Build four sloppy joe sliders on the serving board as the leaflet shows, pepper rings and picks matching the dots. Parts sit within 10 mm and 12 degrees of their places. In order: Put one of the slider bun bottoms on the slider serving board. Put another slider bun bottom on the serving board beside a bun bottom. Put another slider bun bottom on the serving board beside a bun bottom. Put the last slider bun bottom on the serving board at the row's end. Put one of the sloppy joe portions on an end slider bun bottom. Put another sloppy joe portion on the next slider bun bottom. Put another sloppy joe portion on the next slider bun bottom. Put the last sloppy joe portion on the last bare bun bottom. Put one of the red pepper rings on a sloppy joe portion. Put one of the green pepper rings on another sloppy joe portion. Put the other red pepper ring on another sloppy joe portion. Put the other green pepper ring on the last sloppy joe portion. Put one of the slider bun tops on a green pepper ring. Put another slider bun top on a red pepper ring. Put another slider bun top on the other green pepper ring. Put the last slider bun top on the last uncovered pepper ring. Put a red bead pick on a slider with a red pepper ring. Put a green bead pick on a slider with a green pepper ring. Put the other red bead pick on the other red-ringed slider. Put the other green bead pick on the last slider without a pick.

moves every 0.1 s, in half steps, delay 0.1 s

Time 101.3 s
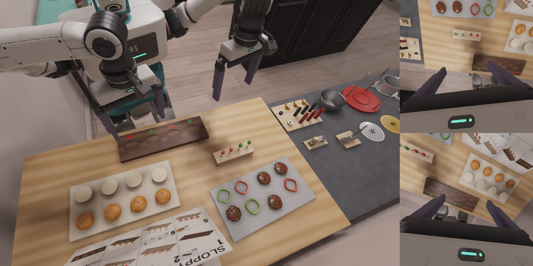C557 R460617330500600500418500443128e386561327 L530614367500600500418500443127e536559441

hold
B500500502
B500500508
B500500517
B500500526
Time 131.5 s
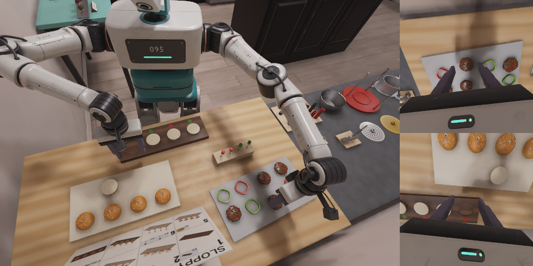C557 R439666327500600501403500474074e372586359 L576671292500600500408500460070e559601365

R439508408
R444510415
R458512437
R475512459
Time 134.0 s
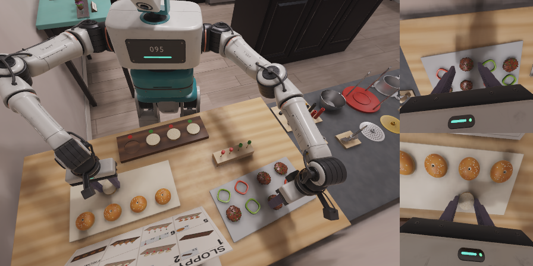C557 R424679305500600500403500475047e372595356 L576671292500600500408500460070e559601365

R512474540
R518474567
R522482584
R524488590500500500500e482474517
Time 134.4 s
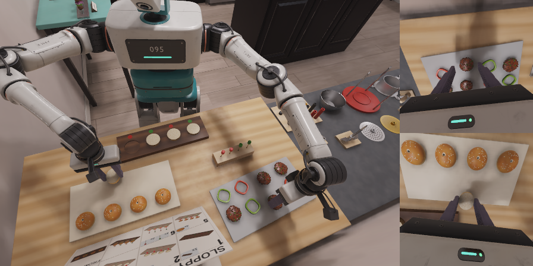C557 R428674318500600499403500475046e367591360 L576671292500600500408500460070e559601365

R526494593
R526496593
R524500590
R523500581
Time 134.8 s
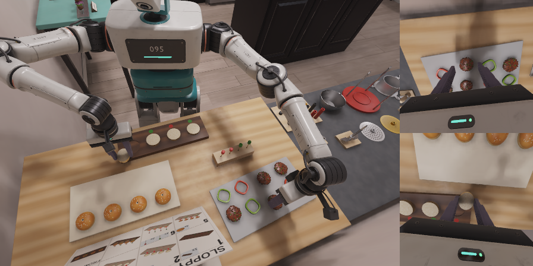C557 R433673338500600499403500475046e364587362 L576671292500600500408500460070e559601365

R517504558
R512508536
R506508516
hold
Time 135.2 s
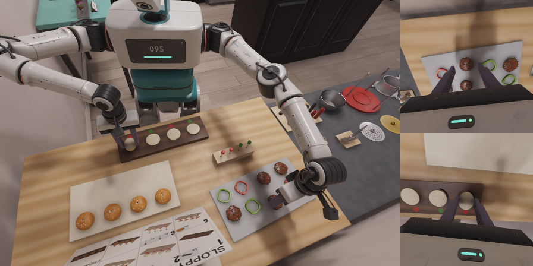C557 R436674347500600499403500475046e365586362 L576671292500600500408500460070e559601365

R498500501
hold
R500500500 L500502500
L499510506
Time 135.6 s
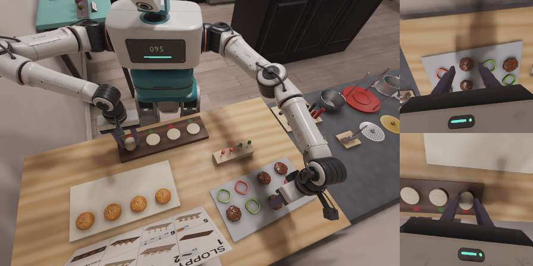C557 R436674347500600500403500475046e365587362 L576671292500600500408500460070e559601365

L497522509
R499508503 L497532507
R498514504 L499540503
R498514501 L500532500
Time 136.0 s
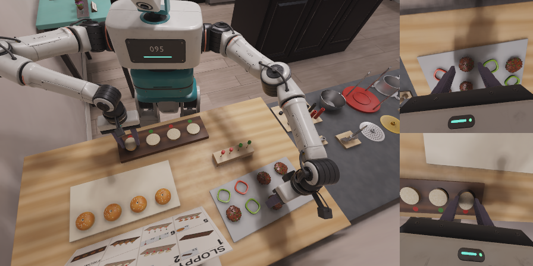C557 R436676348500600500403500475046e365587362 L576677293500600500408500460070e562602367

R500508500 L500520500
R500504500 L500508500
Re503494501
hold
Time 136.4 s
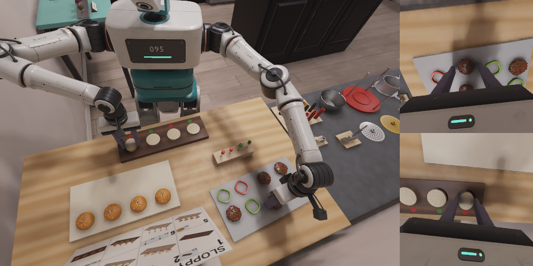C557 R436677348500600500403500475046e365587362 L576680293500600500408500460070e562604367

R502500499500498500528 L500500500500500500477
R500500500
L500500500
hold
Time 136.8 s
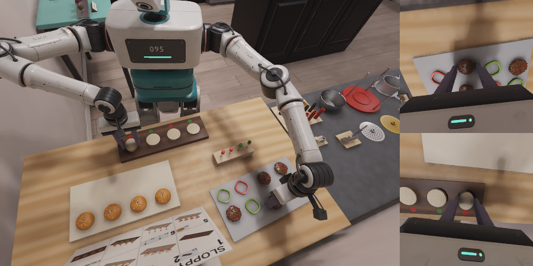C557 R436677348500600500404500474058e365587362 L576680293500600500408500460051e562604367

hold
hold
R500496500 L500498500
R500482500 L492486503
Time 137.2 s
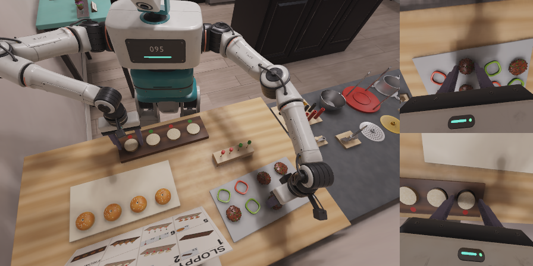C557 R436677348500600500404500474074e365587362 L576680293500600500408500460049e562604367

R494464499500502500500 L479474509
R478440496 L450470519
R458422492500504500500 L419474530
R435426488502508499500 L403482538e523454528
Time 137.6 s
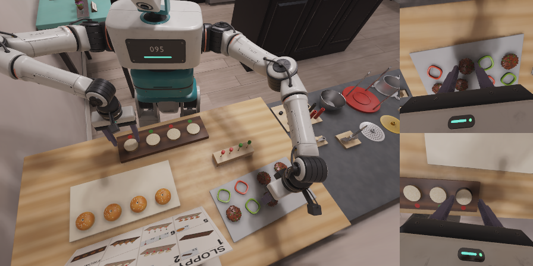C557 R431664347500600499403500476074e359583367 L565675297501600500408500460049e568596372

R417438483501510502500e439490557 L398490541e512460518
R406450481501510502500e440498559 L397494540e502468511
R403458480501510502500 L397496540e493472504
R400462480501512502500 L397496540
